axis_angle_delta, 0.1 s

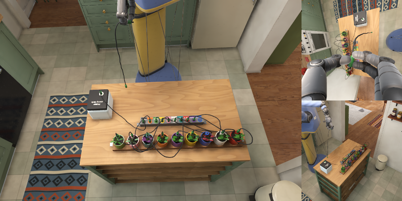R 542 -484 1522, 26 -22 -94, -72 61 -34, 3, tips 0 -14 158, 15 10 160, -15 13 160. Base. Camera 1198 -736 2071, -45 23 -87, 52 85 -4

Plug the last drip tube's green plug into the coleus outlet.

position: -0.5 -0.6 -0.8; rotation: -0.91 -0.01 0.42 1.2; gripper: 0.0; thumb: 0.0 2.2 -1.6; index: 0.0 -1.8 -1.1; middle: 0.0 -2.0 -1.2
